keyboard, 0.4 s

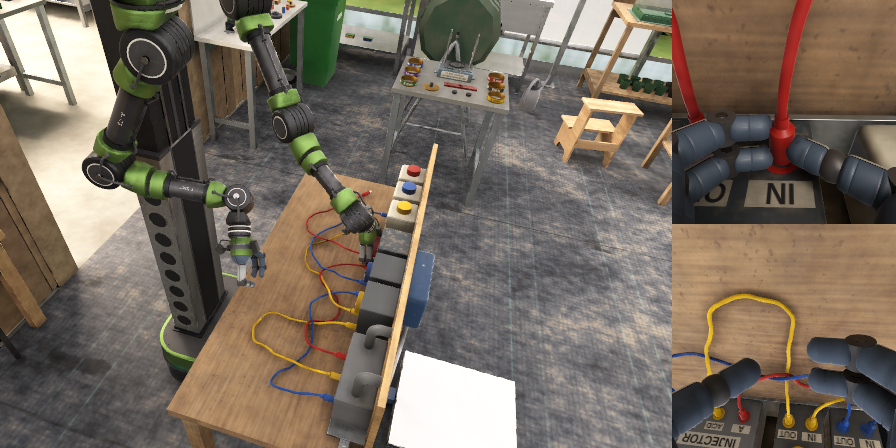R -151 955 800, 29 93 -20, 21 14 97, 29, tips 0 -24 129, 12 23 131, -12 23 131. L 199 1031 988, 24 97 -8, 35 -1 94, 7, tips 0 10 125, 12 -15 130, -12 -14 131. Base. Camera 1895, 5 67 74, 100 -8 0

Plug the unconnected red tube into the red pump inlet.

L> d1 x7 thumb 0 1 2
